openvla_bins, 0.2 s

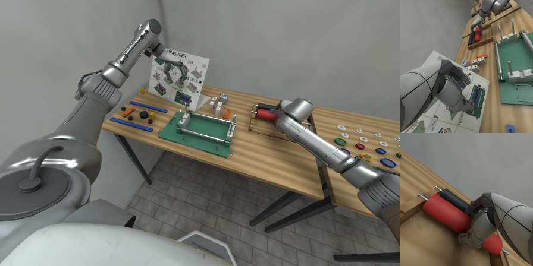R 427 -91 764, 10 46 88, 34 -85 41, 43, tips 14 21 134, 25 80 136, 6 80 135, -12 81 131. L -128 -285 750, 0 68 73, -99 12 -11, 40, tips 14 -23 134, 25 -79 135, 6 -79 135, -12 -79 131. Base. Camera 541, 0 -68 -73

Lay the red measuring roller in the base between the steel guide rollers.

128 128 128 128 128 128 69 128 129 127 128 126 127 128 126 127 128 127 128 128 128 128 128 128 128 99 128 128 128 128 128 128 128 128 128 128 128 128 128 128 128
